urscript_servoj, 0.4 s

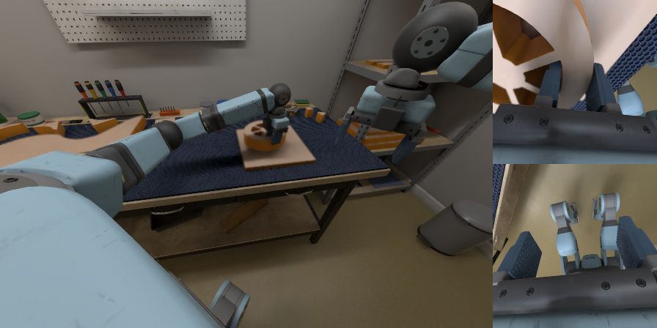R joints 101 16 -83 99 -78 98 -96, 511 7 266, 0 0 -100, 0 -100 0, 94. L joints 66 39 -58 88 70 -105 9, 665 291 94, 0 0 -100, -53 -85 0, 32. Torso joints 235. Camera 136 49 462, 61 43 -66, 58 -81 0
servoj([1.7549, 0.2846, -1.4464, 1.7275, -1.3667, 1.7150, -1.6729]) # right
rq_move(0) # right
servoj([1.1473, 0.6751, -1.0113, 1.5416, 1.2206, -1.8337, 0.1657]) # left
rq_move(169) # left
set_torso([0.235])

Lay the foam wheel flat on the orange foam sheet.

servoj([1.1512, 0.5634, -1.0275, 1.4058, 1.1635, -1.7991, 0.2614]) # left
rq_move(175) # left
